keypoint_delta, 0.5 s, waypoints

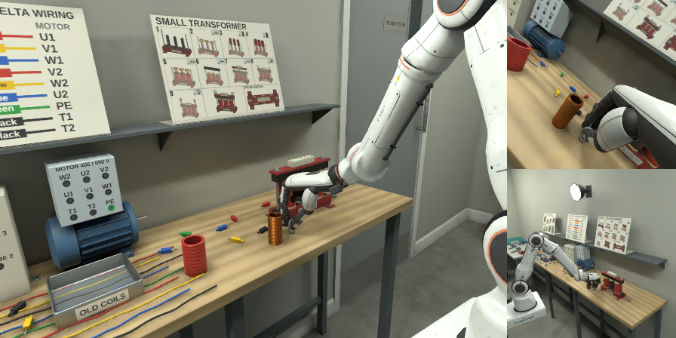R 91 410 864, -26 95 18, -74 -32 59, 0, tips 21 54 177, 34 73 178, 9 75 178, -15 60 82, -31 59 74. Camera 1300, -1 27 96, 100 4 0

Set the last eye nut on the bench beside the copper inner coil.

R500482501523511481479492517t501482500i500521501m500516500r500499505l500498505
